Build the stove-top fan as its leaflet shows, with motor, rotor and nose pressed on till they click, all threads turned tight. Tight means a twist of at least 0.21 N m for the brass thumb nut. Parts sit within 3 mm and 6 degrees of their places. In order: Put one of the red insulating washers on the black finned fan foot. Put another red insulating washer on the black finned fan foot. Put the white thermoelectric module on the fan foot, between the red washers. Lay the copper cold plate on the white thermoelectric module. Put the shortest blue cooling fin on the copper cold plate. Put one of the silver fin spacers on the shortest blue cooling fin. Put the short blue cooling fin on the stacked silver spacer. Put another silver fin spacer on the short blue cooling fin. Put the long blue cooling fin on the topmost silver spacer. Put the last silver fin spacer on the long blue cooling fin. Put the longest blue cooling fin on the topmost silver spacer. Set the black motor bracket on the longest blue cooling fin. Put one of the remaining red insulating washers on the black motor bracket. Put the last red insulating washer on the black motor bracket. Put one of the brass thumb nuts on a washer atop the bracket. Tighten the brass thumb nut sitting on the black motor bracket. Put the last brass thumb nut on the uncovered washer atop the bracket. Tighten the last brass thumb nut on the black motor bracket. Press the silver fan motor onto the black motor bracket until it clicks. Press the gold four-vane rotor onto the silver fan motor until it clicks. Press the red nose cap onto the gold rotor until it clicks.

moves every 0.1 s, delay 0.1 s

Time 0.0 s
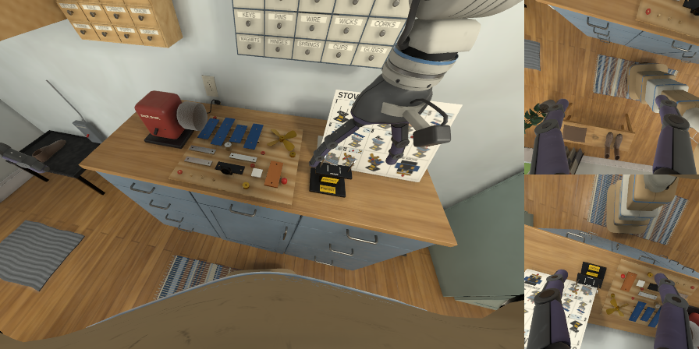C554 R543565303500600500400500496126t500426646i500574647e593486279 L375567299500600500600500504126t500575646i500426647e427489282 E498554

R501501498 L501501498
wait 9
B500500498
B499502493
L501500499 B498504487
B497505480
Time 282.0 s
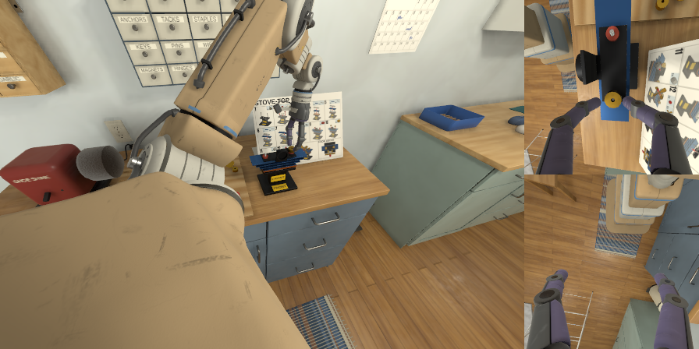C542 R582569217500600500457500590126t500426646i500574647e587498163 L527589384492598484464512593032t500525646i500476647e505501341 E565542

L499507498503469505500e502504503
L499507498502472504500e502504502
L499504498501483502500e501504502
hold
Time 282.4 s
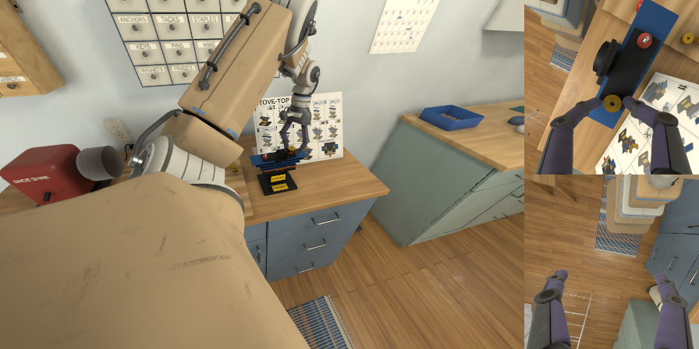C542 R582569217500600500457500590126t500426646i500574647e587498163 L527591384492598484430506571032t500525646i500476647e506503341 E565542

hold
hold
Lt500496500i500505500
hold
Lt500496500i500505500
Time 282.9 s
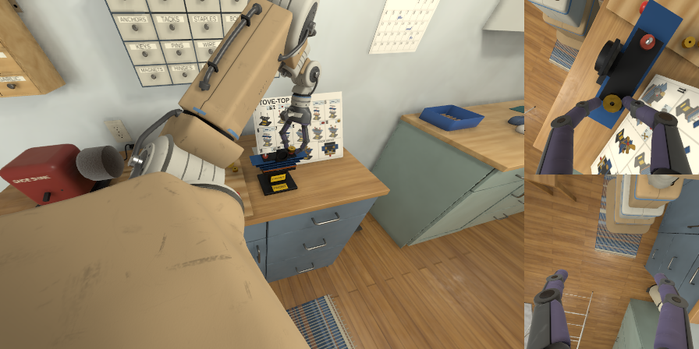C542 R582569217500600500457500590126t500426646i500574647e587498163 L527592384492598483426506567028t500523646i500478647e507503341 E565542

Lt500501500i500505500
Lt500501500i500505500
Lt500493498i500510496
Lt500479492i500528486
Lt500468484i500542472
L499500499500507499500t500467482i500544469
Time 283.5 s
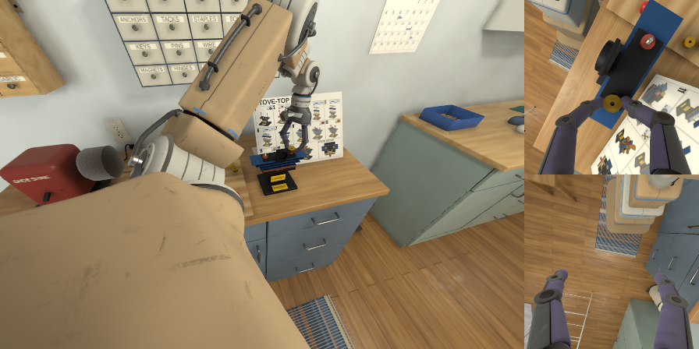C542 R582569217500600500457500590126t500426646i500574647e587498163 L527592384492598483426506567020t500520645i500483646e507503341 E565542

L499500498499519497500t500467482i500545468
L499500498498533495500t500468483
L500500498496546493500
L500500498495553491500
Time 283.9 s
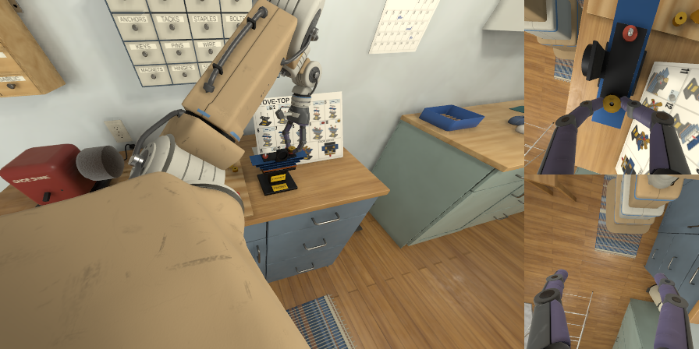C542 R582569217500600500457500590126t500426646i500574647e587498163 L526592384492598484455511589019t500518645i500483646e508504341 E565542

L499500498495555490500
L500500498495555491500
L500500498495555491500
L500500497495556491500
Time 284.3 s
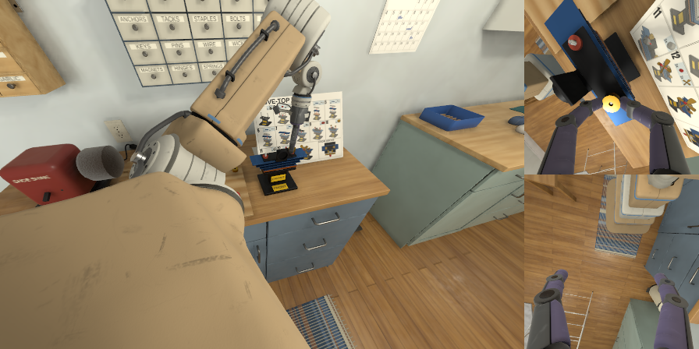C542 R582569217500600500457500590126t500426646i500574647e587498163 L527592384492598484526517595019t500518644i500482647e511508342 E565542

L499500497495556491500e499505505
L499500497494556491500e496503505
L499500497494554491500e495501504
L499500497495555491500t500470484i500547466e496499503
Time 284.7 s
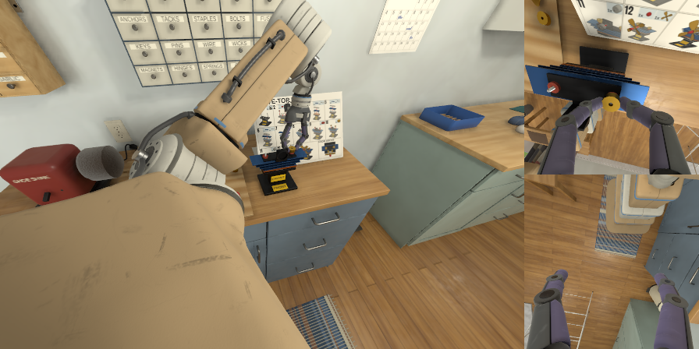C542 R582569217500600500457500590126t500426646i500574647e587498163 L527592384492598484593513533019t500517644i500482647e512511342 E565542

L499500497495554491500e496499502
L499500497496548492500
L499500497497538493500i500546468e498500502
L500500497498525496500
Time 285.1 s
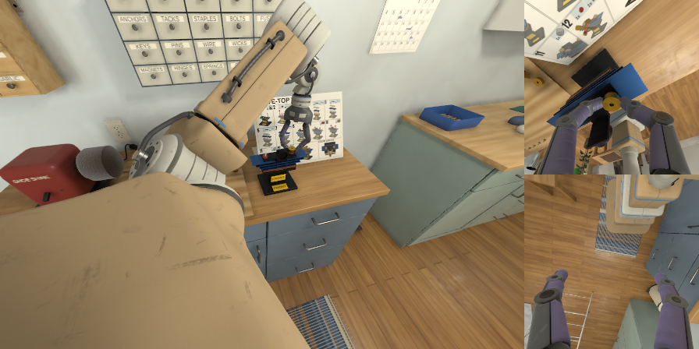C542 R582569217500600500457500590126t500426646i500574647e587498163 L527592384492598484592501460019t500518645i500483646e512511343 E565542

L500500497499511498500
hold
hold
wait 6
L500500497499513497500e497498502
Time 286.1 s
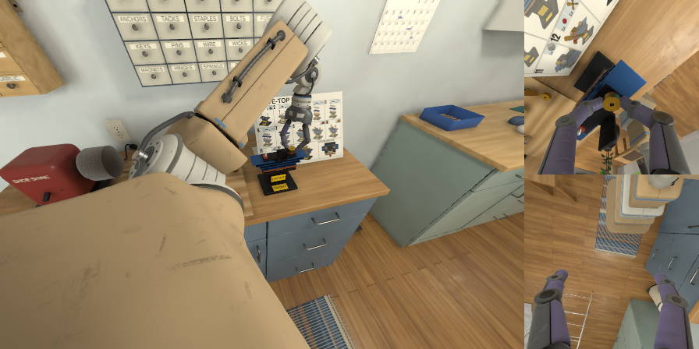C542 R582569217500600500457500590126t500426646i500574647e587498163 L527592384491598484584499446019t500518645i500483646e513511342 E565542

L500500497497525495500
L500500497497529495500e496499503
L499500498497529495500
L499500497497528495500t500468482i500545470e497500502
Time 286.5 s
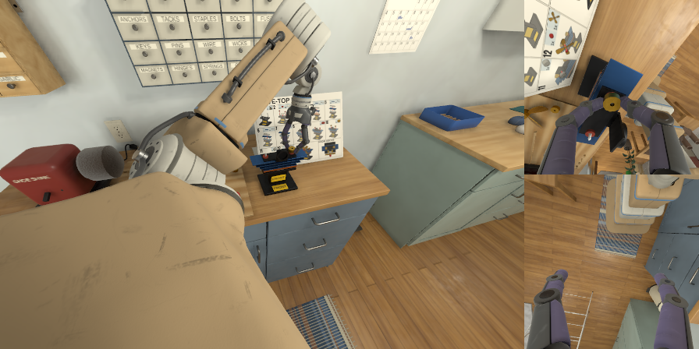C542 R582569217500600500457500590126t500426646i500574647e587498163 L527592384491598484565493425019t500519645i500484646e512511343 E565542

L500500497498527495500
L500500497498525495500e497500502
L499500497497525495500
L499500497497524495500e494499504
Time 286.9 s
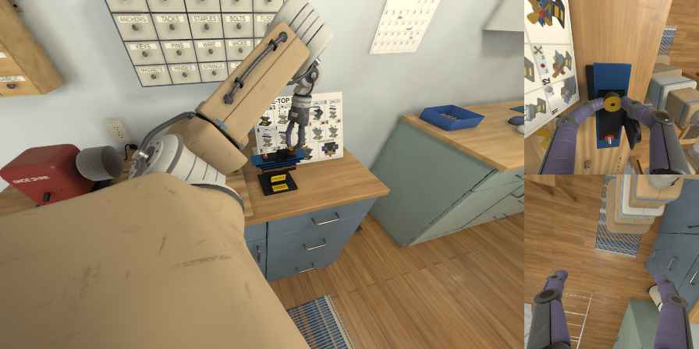C542 R582569217500600500457500590126t500426646i500574647e587498163 L527592384491598485535489407019t500519645i500484645e513511342 E565542

L499500497497523496500
L499500497497522496500e495499504
L499500497497521497500
L499500496497520497500t500466481i500543472e495499504
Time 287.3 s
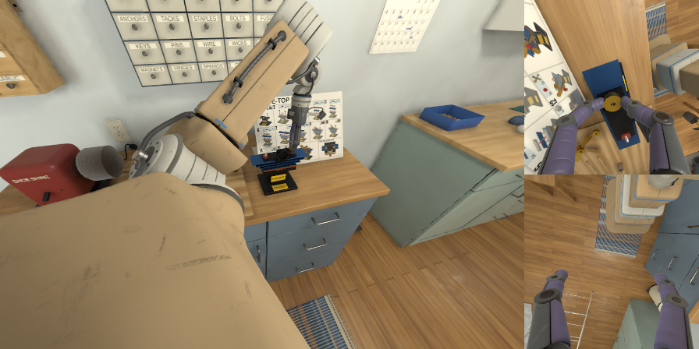C542 R582569217500600500457500590126t500426646i500574647e587498163 L527592384492598485496484401019t500520646i500484645e513511342 E565542

L499500496497520497500e495499503
L499500497498518497500e496500503
L499500497498517497500
L499500496497516497500
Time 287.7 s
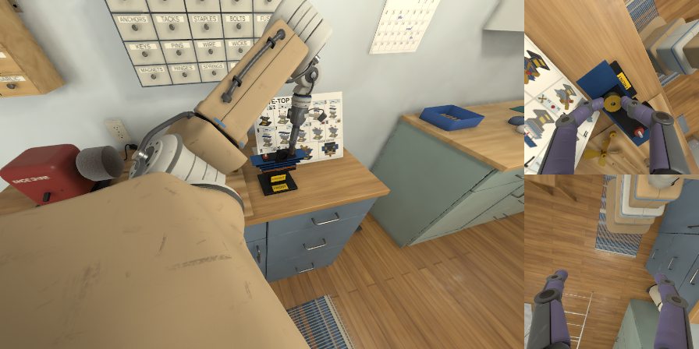C542 R582569217500600500457500590126t500426646i500574647e587498163 L527592384492598485468483407019t500520646i500484645e513510342 E565542

L498500497497516498500
L498500497498515498500e495499503
L498500496498513498500
L498500496498513499500
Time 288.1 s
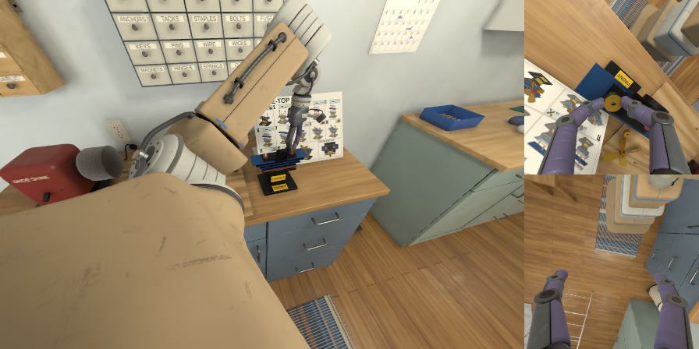C542 R582569217500600500457500590126t500426646i500574647e587498163 L527592384492598484449483416019t500520646i500484645e513511342 E565542

L498500497498512499500
L498500497498510499500
L498500497499508499500
L498500497499507499500
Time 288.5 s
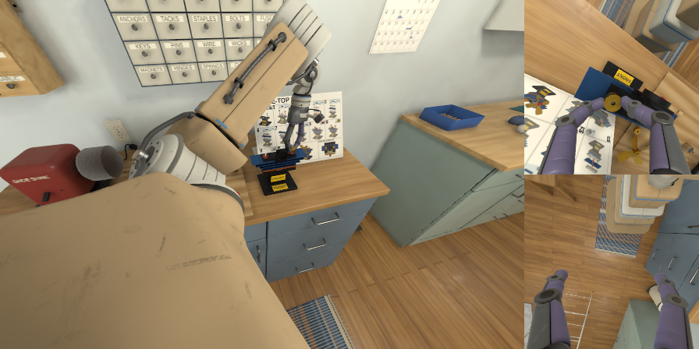C542 R582569217500600500457500590126t500426646i500574647e587498163 L527592384492598484433483428019t500520646i500484645e512511343 E565542

L499500498500500500500
hold
hold
hold
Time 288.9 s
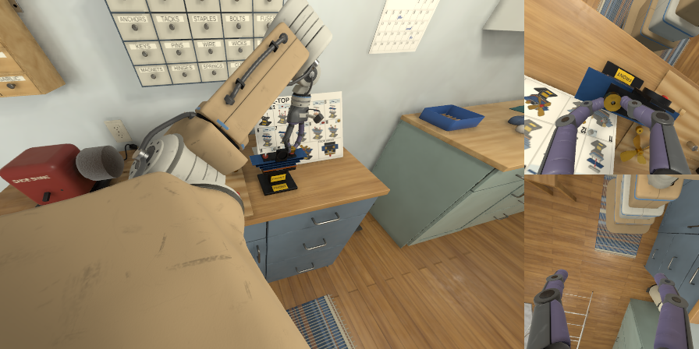C542 R582569217500600500457500590126t500426646i500574647e587498163 L527591384493599485432484429019t500520646i500484645e513511343 E565542

hold
Lt500465480i500542474
L498500497499502501500
L498500497499503501500
L498500497499503501500e495498503
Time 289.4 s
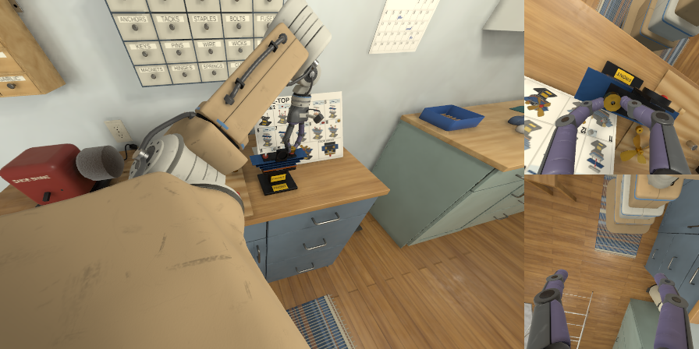C542 R582569217500600500457500590126t500426646i500574647e587498163 L527592384492598484431483429019t500520646i500484645e513512343 E565542

L498500497499503501500e495497502
hold
L498500497499502500500
hold
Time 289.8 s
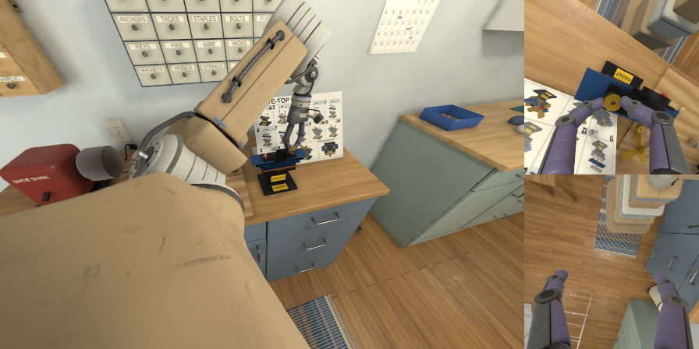C542 R582569217500600500457500590126t500426646i500574647e587498163 L527592384492598484430483431019t500520646i500484645e512511343 E565542

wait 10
Lt500481492i500524490
L498499497t500501500i500501500
L498498497t500502500i500498500
L498496497t500504500i500497500
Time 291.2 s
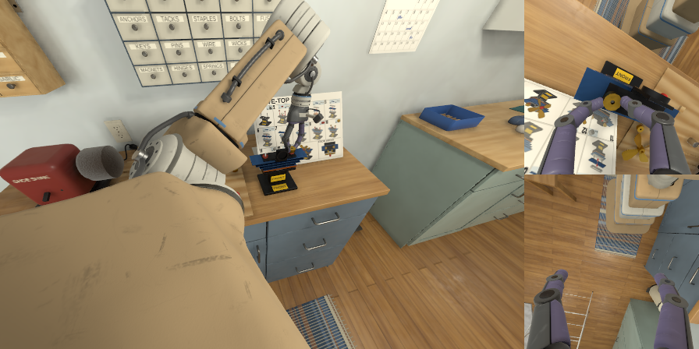C542 R582569217500600500457500590126t500426646i500574647e587498163 L526591384492598484429483431023t500521646i500482646e512511343 E565542

L499491497500500500500t500506500i500494500
L497484497501497500500t500505500i500493500
L491473499503490500500
L483465501506482499500i500497500
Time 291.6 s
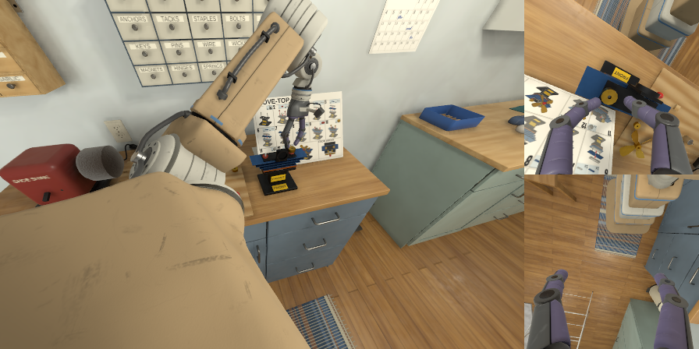C542 R582569217500600500457500590126t500426646i500574647e587498163 L526587384492598484430483430034t500527646i500476646e510508342 E565542

L471470504509473499500
L460479506510467499500
L455490507510465498500e496481482
L455499508510465497500e497486486
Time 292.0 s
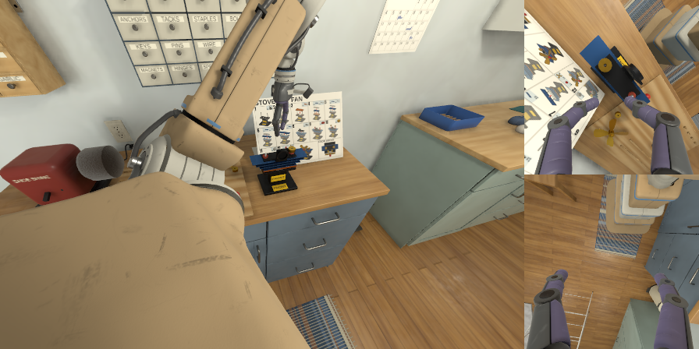C542 R582569217500600500457500590126t500426646i500574647e587498163 L512574387499600496467496406037t500527646i500473646e507497335 E565542

L455505507510464496500e499491490
L456511504510464495500e499495493
L459517502510465494500e498497498
L460523500509465493500e496500503
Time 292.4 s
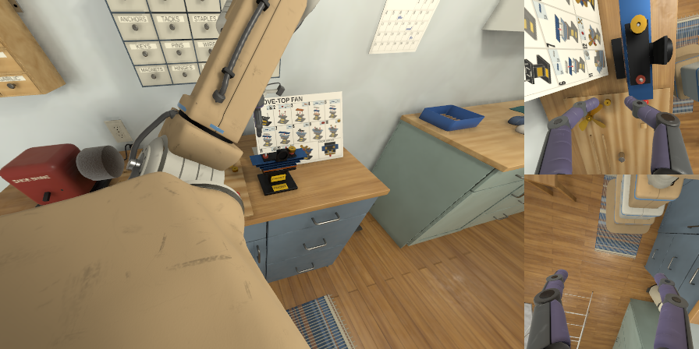C542 R582569217500600500457500591126t500426646i500574647e587498163 L494577391505599511521510403037t500527646i500473646e506493331 E565542

L461531497509465491500
L464537495509466490500
L466544493508467488500
L469551491508468487500
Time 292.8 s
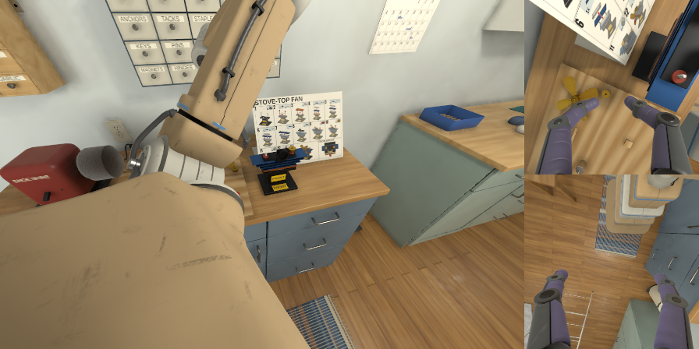C542 R582569217500600500457500590126t500426646i500574647e587498163 L478591391509596528569514429037t500527646i500473646e503494335 E565542

L473554493509469486500e471523536
L480549497509473487500e467525534
L489538500507480489500
L497524502506488493500
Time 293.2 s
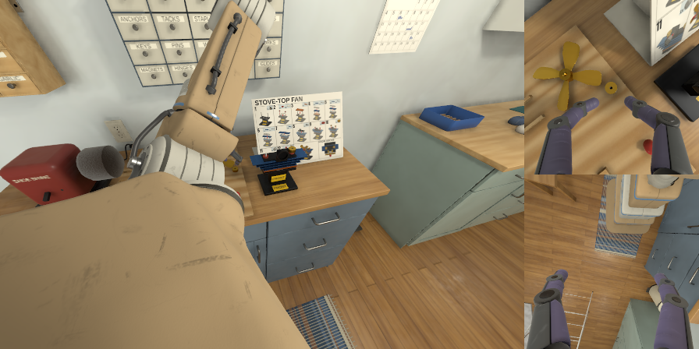C542 R582569217500600500457500590126t500426646i500574647e587498163 L467613389512589543594504466037t500527646i500473646e490504351 E565542

L500511501503494497500
L500503499501498499500
L500501499
hold
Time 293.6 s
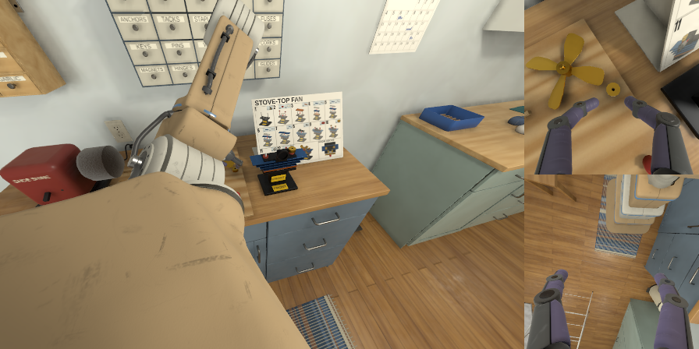C542 R582569217500600500457500591126t500426646i500574647e587498163 L467617390512587548597500474037t500527646i500473646e486509355 E565542

hold
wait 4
L500500499
hold
hold
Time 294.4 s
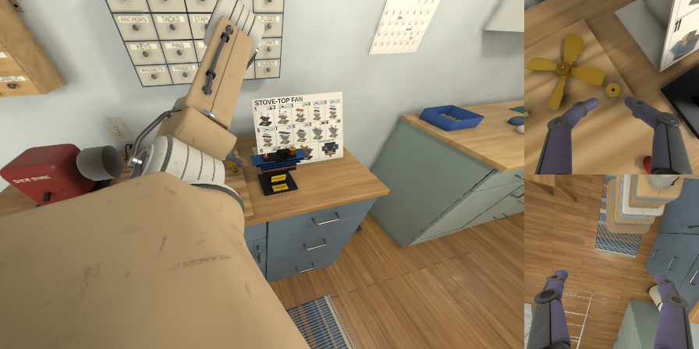C542 R582569217500600500457500590126t500426646i500574647e587498163 L467617390513587548596500474037t500527646i500473646e486509355 E565542

hold
L502504504
L505509509501500499500
L504514510
L503517508
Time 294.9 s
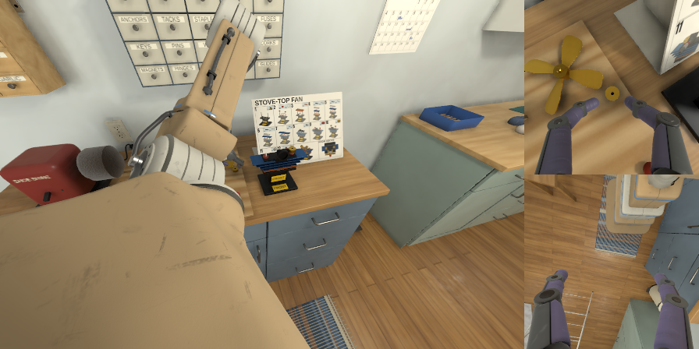C542 R582569217500600500457500590126t500426646i500574647e587498163 L468619392513587548596500474037t500527646i500473646e486511356 E565542

L502516505
L501513503
L500509501
L500506500
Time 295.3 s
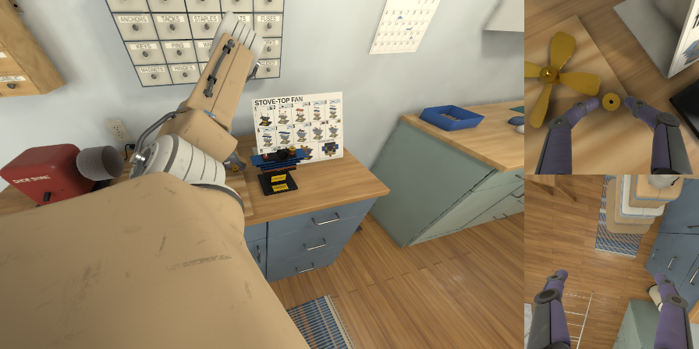C542 R582569217500600500457500590126t500426646i500574647e587498163 L469625396513587548596500474037t500527646i500473646e486517358 E565542

L500503499
hold
hold
hold
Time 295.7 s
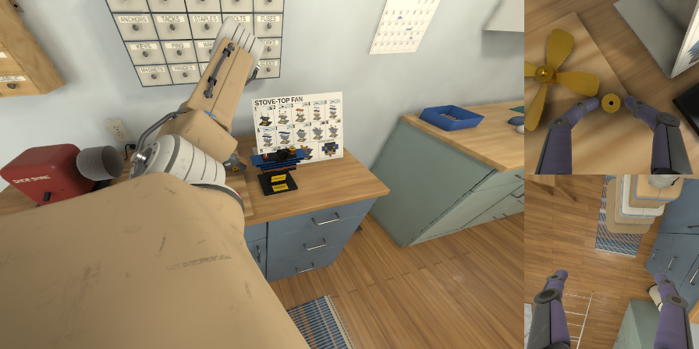C542 R582569217500600500457500590126t500426646i500574647e587498163 L470627396513587548596500474037t500527646i500473646e486518359 E565542

hold
Lt500495500i500504500
hold
Lt500495500i500504500
Lt500495500i500504500
Lt500495500i500504500
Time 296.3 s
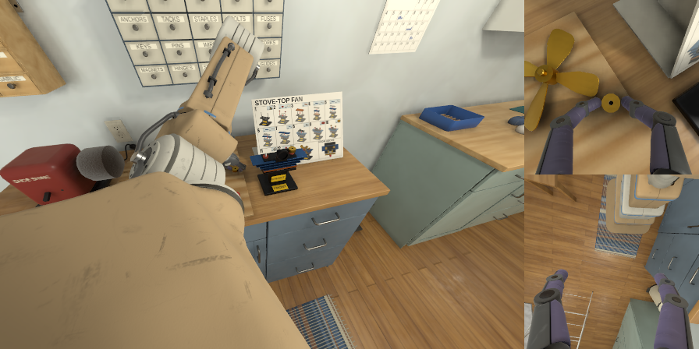C542 R582569217500600500457500590126t500426646i500574647e587498163 L470627396513587548596500474028t500522646i500477646e486518359 E565542

Lt500495500i500504500
Lt500497499i500505499
Lt500491496i500514495
Lt500485494i500522491
Lt500485493i500523490
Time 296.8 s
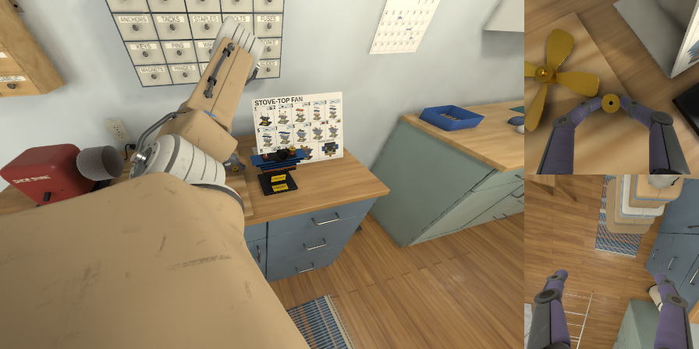C542 R582569217500600500457500590126t500426646i500574647e587498163 L470627396513587548596500474023t500519646i500479646e486518359 E565542

Lt500484494i500524491
Li500523491
L499498499t500485494
L499493499
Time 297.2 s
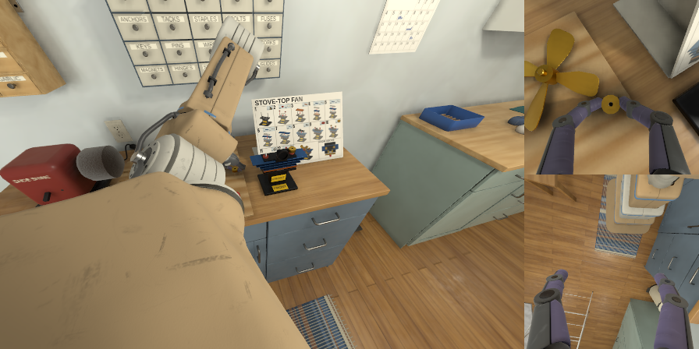C542 R582569217500600500457500590126t500426646i500574647e587498163 L470627396513587548596500474021t500518645i500480646e486518359 E565542

L500488498
L500485498500502501500
L501476496498508503500e507478487
L504464491497516505500e508468480
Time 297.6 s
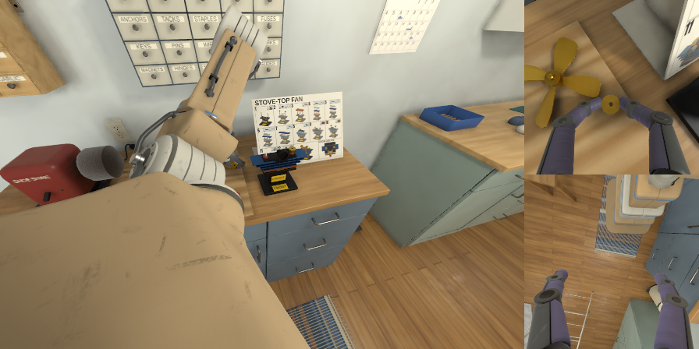C542 R582569217500600500457500590126t500426646i500574647e587498163 L470621395513587547596501471021t500518645i500480646e487514357 E565542

L508453485497523505500e507462474
L512449479497529504500e504461471
L519449476498532501500
L527453475499533499500
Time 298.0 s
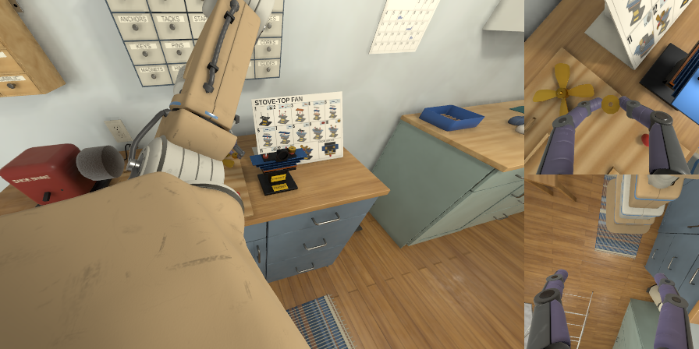C542 R582569217500600500457500590126t500426646i500574647e587498163 L473603390521590539583505444021t500518645i500480646e489499347 E565542

L534462475500532497500
L540468475500532495500
L537478479500528494500
L527492485499522494500
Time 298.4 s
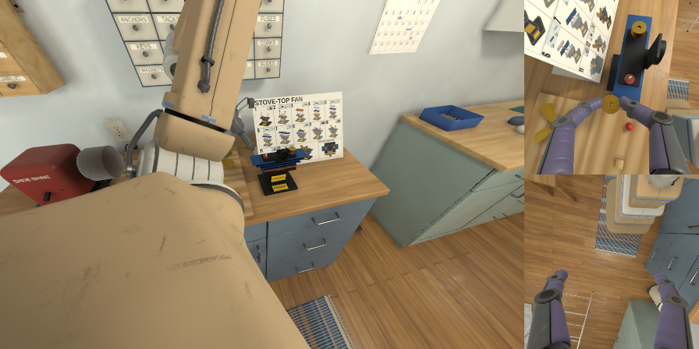C542 R582569217500600500457500590126t500426646i500574647e587498164 L488585379539589524547503412021t500518645i500480646e491488336 E565542

L516502491499515496500
L506508496499507498500
L501508498e496502503
hold
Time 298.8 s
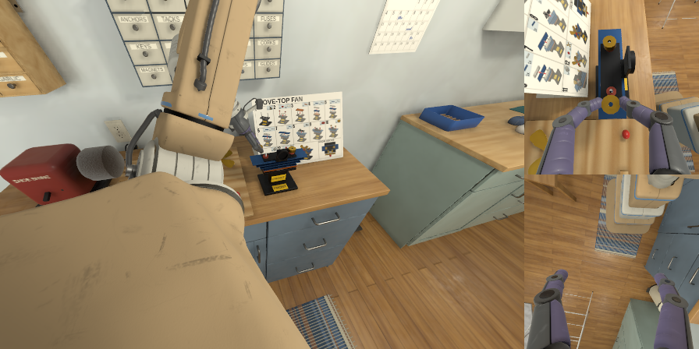C542 R582569217500600500457500590126t500426646i500574647e587498163 L497585375548587513526500403021t500518645i500480646e490489336 E565542

hold
hold
hold
hold
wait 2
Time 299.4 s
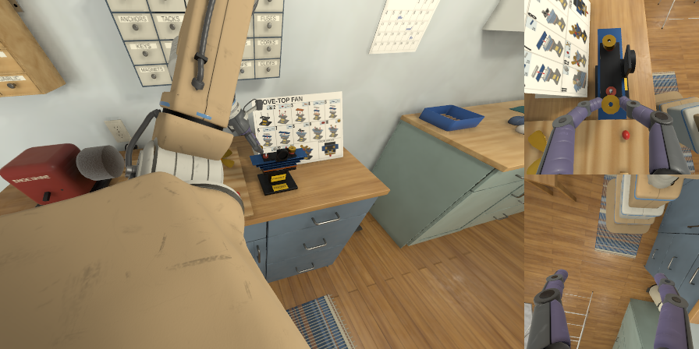C542 R582569217500600500457500590126t500426646i500574647e587498163 L497585375549586513526500403021t500518645i500480646e489489337 E565542

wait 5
L500501498
L502501499
L504502499
L505502500
L505502500
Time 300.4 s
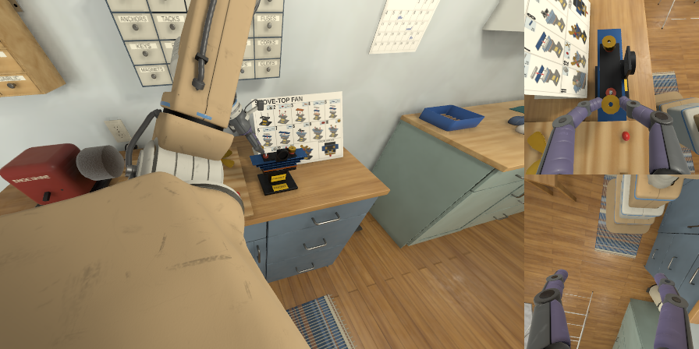C542 R582569217500600500457500590126t500426646i500574647e587498163 L498586375549586513526500403021t500518645i500480646e490489337 E565542

L505502500
L504502500
L504502500
L505502499
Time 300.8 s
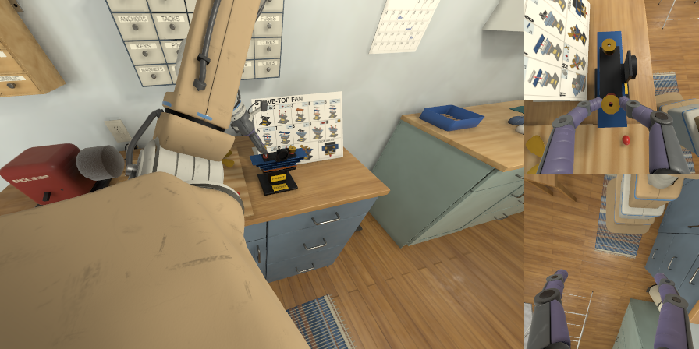C542 R582569217500600500457500590126t500426646i500574647e587498163 L500586376548586513526500403021t500518645i500480646e491490337 E565542

L505502499
L504503500
L502504500
L501505499
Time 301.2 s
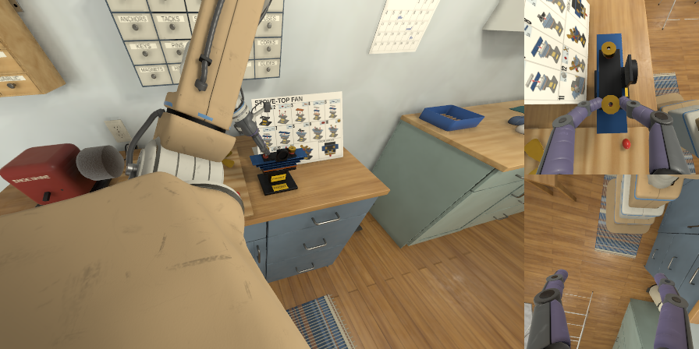C542 R582569217500600500457500590126t500426646i500574647e587498163 L502587376548586513526500403021t500518645i500480646e493490337 E565542

L500505498
L499506498
L499506498
L499506498
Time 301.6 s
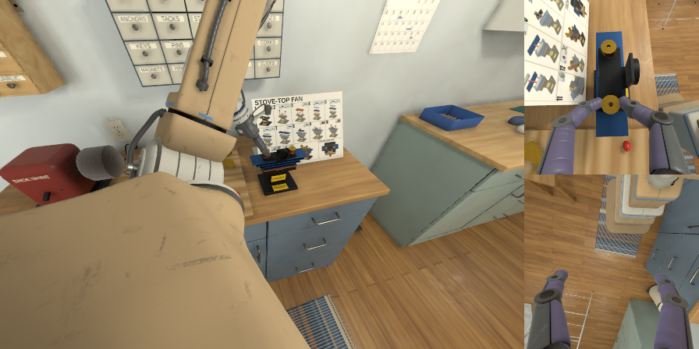C542 R582569217500600500457500590126t500426646i500574647e587498163 L503590377548586513526500403021t500518645i500480646e493492338 E565542

L499505498
L499500498
hold
hold
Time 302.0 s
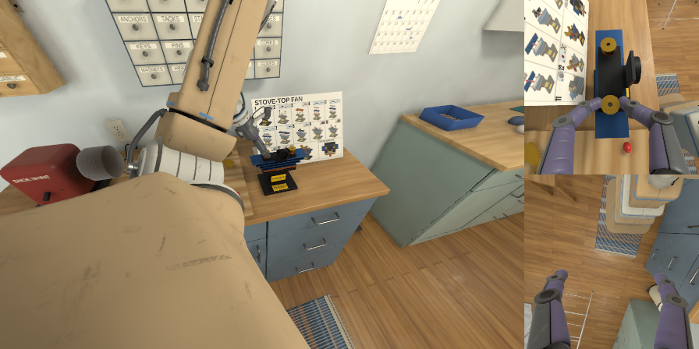C542 R582569217500600500457500590126t500426646i500574647e587498163 L503591377549586513526500403021t500517645i500480646e493492339 E565542

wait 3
L499500498t500489496i500519493
L499498498t500496499i500508498
L499492498500500501500t500501500i500499500
L499487498499501502500t500503500i500497500
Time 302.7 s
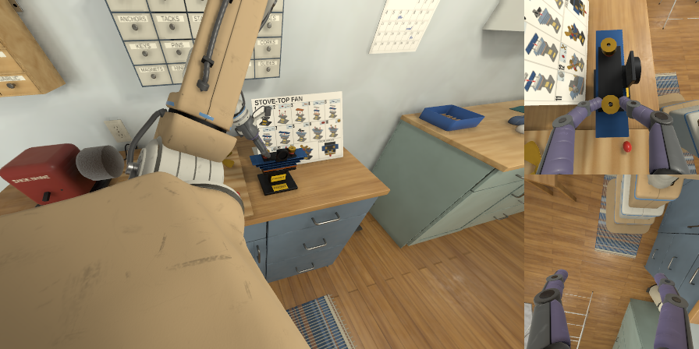C542 R582569217500600500457500590126t500426646i500574647e587498163 L503590376548587513526500404022t500518646i500479646e493492339 E565542

L499489499497501505500
L500496499495501508500t500504500
L501499500494501510500t500503500
L501500501494500511500t500503500
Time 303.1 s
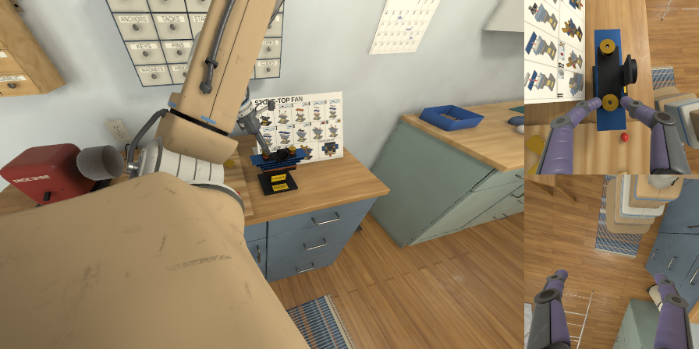C542 R582569217500600500457500590126t500426646i500574647e587498163 L502587377540591508525497403028t500522646i500477646e497491335 E565542

L500500500494500511500
L500500499494501511500i500499500
L500499499495501510500
L500500499495501510500
